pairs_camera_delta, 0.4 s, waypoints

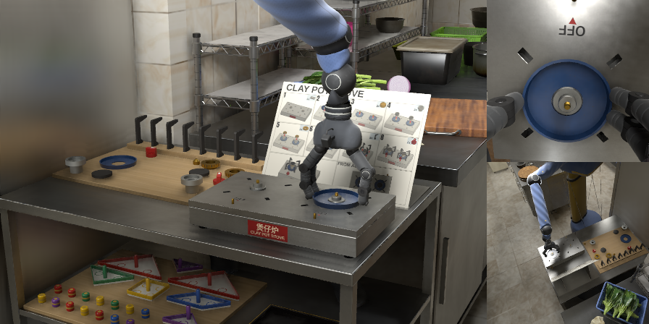R 213 70 1726, 1 96 29, -87 -13 48, 103, tips 0 -66 176, 15 60 178, -15 60 178. Base. Camera 1450, -2 -96 -29

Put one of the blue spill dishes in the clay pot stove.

position x=-1 y=+0 z=+0 rotation rx=+0.0 ry=+0.1 rz=+0.0 grip=+3 thumb thumb_x=+0 thumb_y=-2 thumb_z=+0 index index_x=+0 index_y=+2 index_z=+0 middle middle_x=+0 middle_y=+2 middle_z=+0 | base forward=+0 left=+0 turn_left=+0.0
